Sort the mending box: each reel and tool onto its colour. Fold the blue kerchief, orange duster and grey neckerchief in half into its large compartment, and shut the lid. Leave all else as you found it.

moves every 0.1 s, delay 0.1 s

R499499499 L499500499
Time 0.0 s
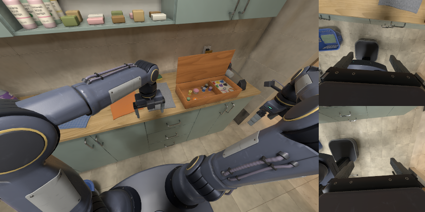C549 R623608321500600500596500528110e566534268 L491608331500600500596500528110e447536267 E484549

R497500500 L495500497
R494500501501500500500 L490500494501500500500
R491500501502500500500 L481500491502500500500
R490500502503500501500 L473501488502500501500
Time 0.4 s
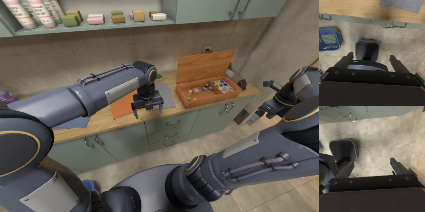C549 R621608321500600501596500528110e565534268 L489608330500600501596500528110e446536266 E484549

R488500504503500501500 L465501484502500501500
R485501505503500501500 L458501481503500501500
R481500505504500501500 L453502479504500501500
R479501507505500501500 L451502478503500501500
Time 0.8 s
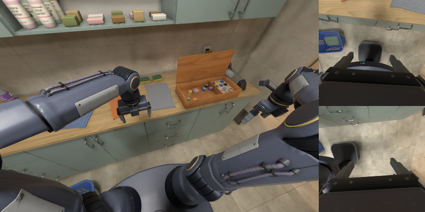C549 R616609323498600505596500528110e564533265 L473609323499600505596500528110e436534256 E484549

R478501508505500501500 L452502478503500501500
R477502508505500502500 L452502479503500501500
R475501508505500502500 L452502479503500501500
R474501510506500502500 L452502479503500501500
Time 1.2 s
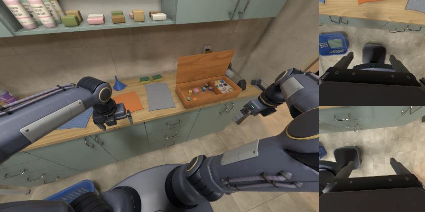C549 R607610327496599512596500528110e561533261 L452610315498599510596500528110e424534240 E484549

R473502510506500502500 L450502478504500502500
R473502510506500502500 L451502478504500502500
R473501509506500501500 L451502478503499501500
R476501508506500501500 L452502479503499501500
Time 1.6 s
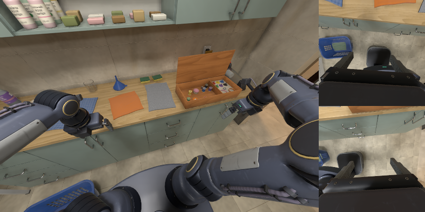C549 R595611332494598521596500528110e558533257 L431611306496599516596499528110e417538223 E484549

R477501508505500502500 L452502478503500502500
R479501507504500502500 L451502478503500502500e495513470
R481501507504500501500 L452502479503500501500
R483500506504500501500 L454502480503500501500
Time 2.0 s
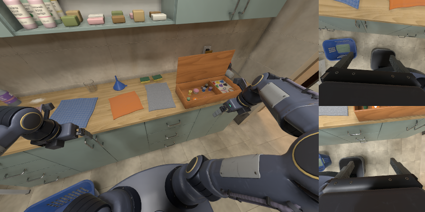C549 R586611336492596528596500528110e556533253 L411611297495598520596500528110e414543209 E484549

R486500505503500501500 L459501483503500501500
R489500504502500501500 L465501485502500501500
R491501502502500501500 L474501489501500501500
R493501501 L482501492501499501500
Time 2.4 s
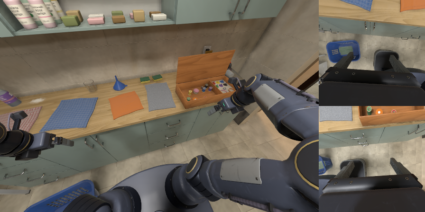C549 R581612338491595531596500528110e556533251 L395612290494597524596499528110e415547200 E484549

R495500501501500500500 L490501495
hold
hold
hold
hold
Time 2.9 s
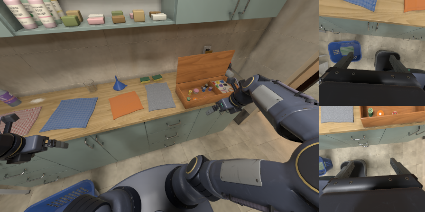C549 R580612339490594532596500528110e555533251 L391612288493597525596500528110e415548199 E484549

R499499499
R498499499 L498501499
hold
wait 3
B502495500
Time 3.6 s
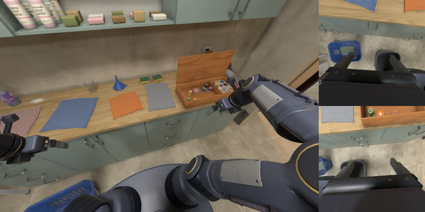C549 R579612339490594532596500528110e555533251 L391612288493597525596500528110e415548199 E484549

B505487500
B508477500
B511469500
B515463501
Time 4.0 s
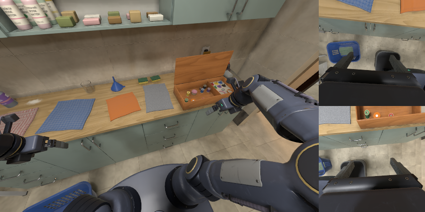C549 R580612339491594533596500528110e554533250 L391612289493597525596500528110e414548198 E484549

B518456501
R502501501 B520448501
B521443500
B522439500
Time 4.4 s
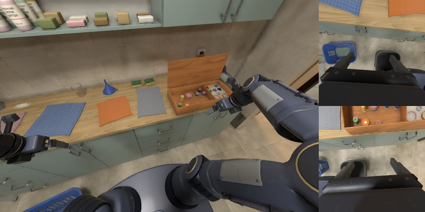C549 R580611339491594533596500528110e554533249 L392612289493597525596499528110e414548197 E484549

B523438501
B524436501
B525434501
B525435501
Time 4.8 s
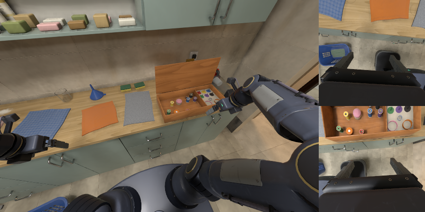C549 R580611339491594533596500528110e554533249 L392612289493597525596500528110e413548197 E484549

B523438501
B522441500
B520447500
B518452501
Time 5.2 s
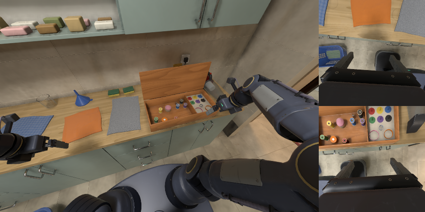C549 R580612339490594532596500528110e553533249 L391612289493597525596500528110e413548197 E484549

B515458501
B513467500
B510475500
B506483500
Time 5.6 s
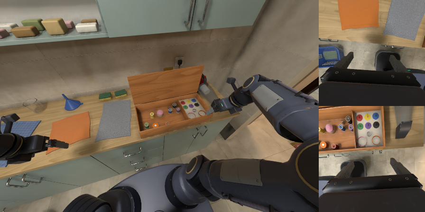C549 R580612339490594532596500528110e555533250 L391612288493597524596500528110e414548198 E484549

hold
hold
hold
hold
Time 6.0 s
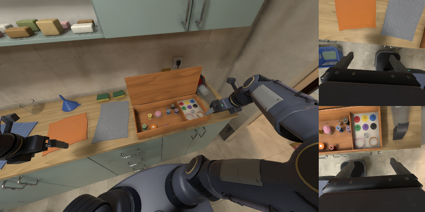C549 R580612339491594532596500528110e556533251 L391612289493597525596500528110e416548199 E484549

hold
R495501501
R487503503500500500496
R479505504
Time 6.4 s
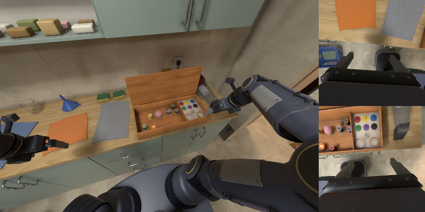C549 R578612339491594533596500528110e556533251 L391612289493597525596500528110e416548199 E484549

R473506506499500500500
R466507508
R459510509499500500496
R455511510499500500500
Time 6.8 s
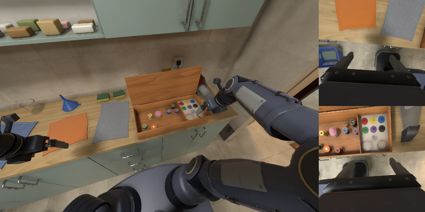C549 R565615342491594532596500527102e557533251 L392612289493597525596500528110e416548199 E484549

R453511510499500500496
R452511510499500500500
R454510510499500500496
R453511511499500500500
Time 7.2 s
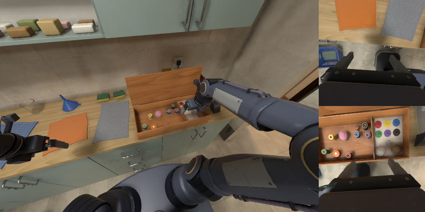C549 R545620347492595530596499527094e561533257 L392612289493597525596500528110e416548199 E484549

R454511511499500500496
R453511511499500501500
R453510511499500501496
R454510511
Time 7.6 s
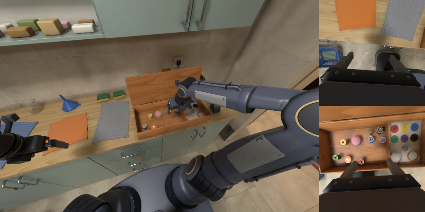C549 R525625352492596528596500528086e574537277 L392612289493597525596500528110e416548199 E484549

R452511510499500500496e503527569
R454511510e489524561
R454511510499501500496e478521553
R455512510e472519546
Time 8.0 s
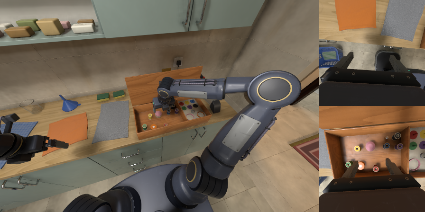C549 R504630356493596526596500528078e577548305 L392612289493597525596500528110e416548199 E484549

R457515510499500500496e469520540
R469521510e474518531
R480527510500500500496e481518525
R490527510
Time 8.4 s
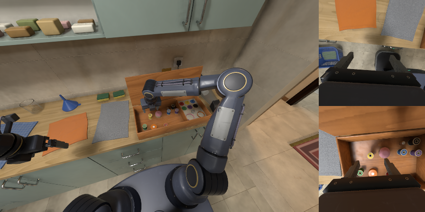C549 R488638361493597525596500527070e565556323 L392612289493597525596500528110e417548199 E484549

R496525508500500501496
R499519506
R501512503501500500496
R501506502501500500500
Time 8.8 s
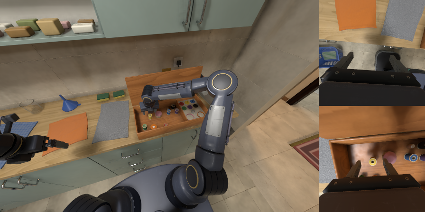C549 R486648365493597525596500527062e560562329 L392612288493597525596500528110e416548199 E484549

R501501499500500500496
R501499499
R501499499500500500496
hold
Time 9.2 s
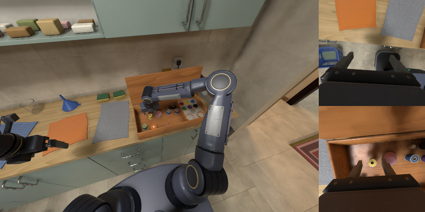C549 R486649365493597525596500527054e560562330 L392612288493597525596500528110e416548199 E484549

R501499500500500500496
hold
R500500499500500500496
R500503498
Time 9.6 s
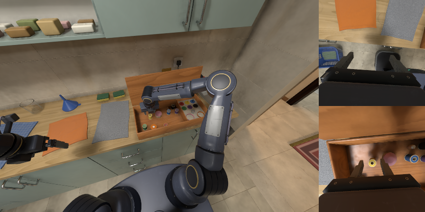C549 R486649365493597525596500527046e560562330 L392612288493597525596500528110e416548199 E484549

R501507498
R502512499500499501500
R502516499
R502516498
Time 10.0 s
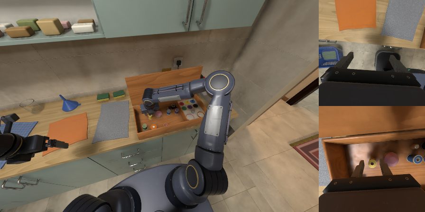C549 R486653365493597525596500528046e560563331 L392612288493597525596500528110e416548199 E484549

R500513498
R501508498
hold
hold
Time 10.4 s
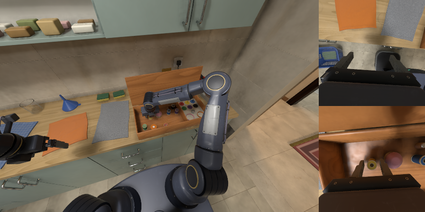C549 R487658364493597524596500528046e559565333 L392612288493597525596500528110e416548199 E484549

hold
hold
hold
R501499500
R502499500
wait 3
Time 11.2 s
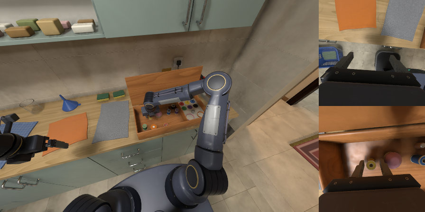C549 R487658364493597525596500528046e559565332 L392612288493597525596500528110e416548199 E484549

R500499499500500500496
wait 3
R501500500
R501500500501500500496
Re502503502
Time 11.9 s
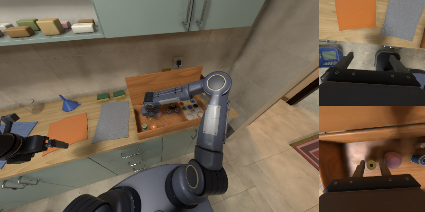C549 R487658364493597525596500528042e559565333 L392612288493597525596500528110e416548199 E484549

R501499499500500500496
hold
R500499499500500500496
hold
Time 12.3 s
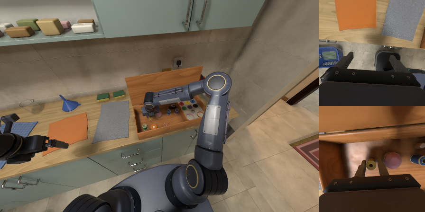C549 R487658364493597525596500528034e559566333 L392612288493597525596500528110e416548199 E484549

R501499499500500500496
hold
R501500499500500500496
hold
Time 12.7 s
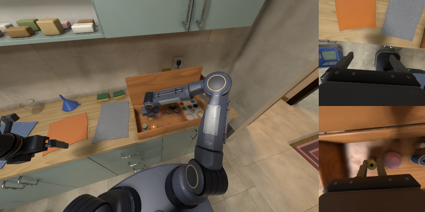C549 R487658364493597525596500528026e559566333 L392612288493597525596500528110e416548199 E484549

R500500499500500500496
hold
hold
hold
R501493499
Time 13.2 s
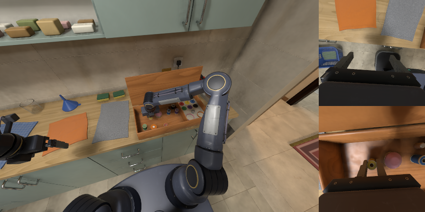C549 R487658364493597525596500527025e559566333 L392612288493597525596500528110e416548199 E484549

R501486500
R501476500
R501469499
R503463500
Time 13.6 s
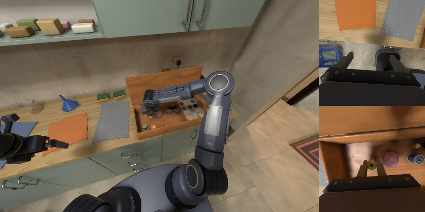C549 R487652364493597525596500527025e560564331 L392612288493597525596500528110e416548199 E484549

R507461502
R518468507e518490486
R529479511e523494486
R540490516e527496485
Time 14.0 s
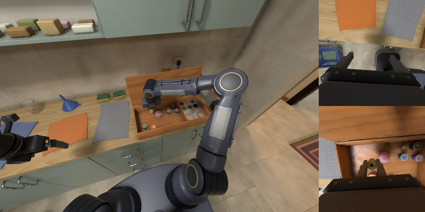C549 R491637366493597525596500528025e565558325 L392612288493597525596500528110e417548199 E484549

R545496518e528498484
R548499519
R549500520
R547500519
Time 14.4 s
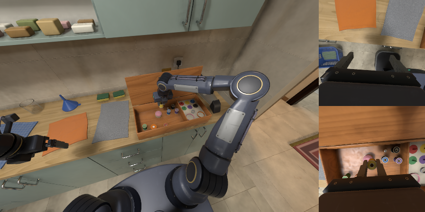C549 R509634373493597525596500528025e576556318 L392612289493597525596500528110e416548199 E484549

R548500519e521502488
R548499519e520504489
R548500519e518505491
R548500519e516506492
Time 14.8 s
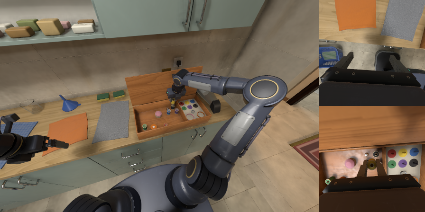C549 R529635382492597525596500528025e585557312 L392612289493597525596500528110e416548199 E484549

R548500519e516507494
R544500517e514508496
R541501516e512509499
R528508512
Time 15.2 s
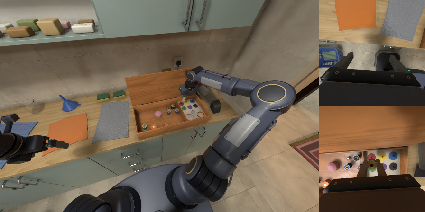C549 R550635390492597525596501528025e592561310 L391612289493597525596500528110e416548199 E484549

R514515507
R505515504
R500511502
R499506500
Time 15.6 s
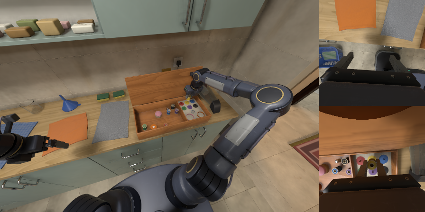C549 R558640395493597525596500528025e594564311 L391612288493597525596500528110e416548199 E484549

hold
hold
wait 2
R500503499
R500508499
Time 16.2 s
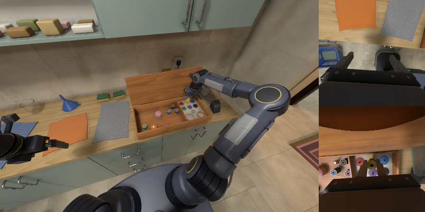C549 R557642395493597525596500527025e594565312 L392612289493597525596500528110e416548199 E484549

R500511498
R499510498
R500510498
R500508499
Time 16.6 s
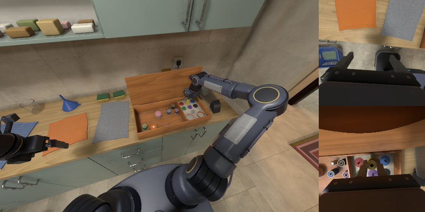C549 R557646395493597525596500528025e595566313 L392612289493597525596500528110e416548199 E484549

R500504499
hold
hold
hold
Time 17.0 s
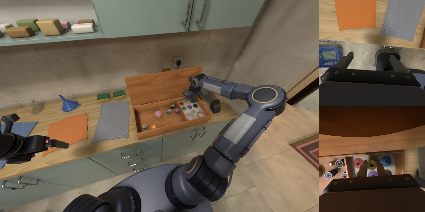C549 R557649395493597525596500528025e595567314 L392612289493597525596500528110e416548199 E484549

R500499499500500501512
hold
hold
hold
hold
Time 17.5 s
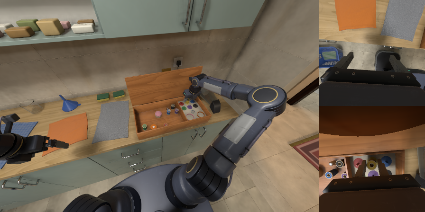C549 R557649395492597525596501528037e595567314 L391612289493597525596500528110e416548199 E484549

hold
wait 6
R500493498
R500485498
R499476498
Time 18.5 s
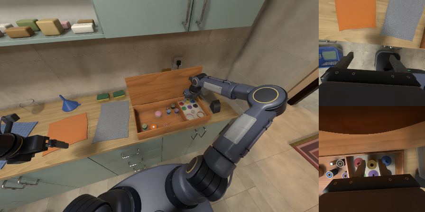C549 R557647394492597525596501528037e595567313 L391612288493597524596500528110e416548199 E484549

R497473497e497492493
R487477490e495489492
R476484483e492486492
R466491476e490486493
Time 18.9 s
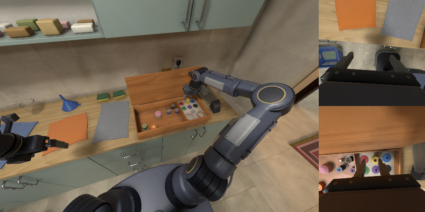C549 R553637392492597525596501527037e593562310 L391612289493597525596500528110e416548199 E484549

R460496472500500500503e489487495
R457499471e487488497
R457499471e486489499
R458500470500500500500e486491501
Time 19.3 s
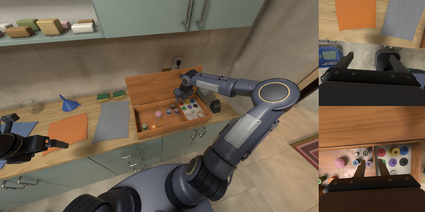C549 R536636381492597525596501527037e588556308 L392612289493597524596500528110e416547199 E484549

R458499470e485492504
R458499471500500500500e485495506
R457499471e483496508
R457499470e481497510
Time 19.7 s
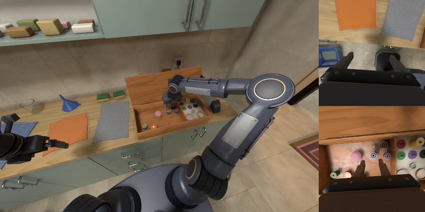C549 R517635368493596525596500527040e582553309 L392612289493597524596500528110e416547199 E484549

R458499471e480498512
R457500470e478500515
R458500471500500500503e475501515
R458500470e472501515
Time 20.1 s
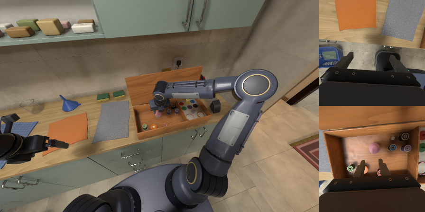C549 R499636356493596525596500527040e573552314 L392612289493597525596500528110e416548199 E484549

R460500472e471502515
R463505474e470504516
R469512479e472507515
R481523486
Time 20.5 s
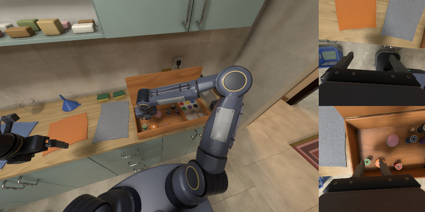C549 R482637345493596525596500527043e561553321 L392612289493597525596500528110e416548199 E484549

R492530493
R499529497
R501524499
R501520500
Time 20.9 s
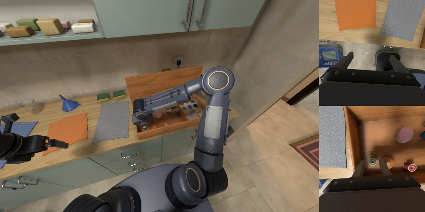C549 R478649342493597525596500527043e553557326 L392612289493597525596500528110e416548199 E484549

R501517499
R501515499e496508508
R501511499
R501506499
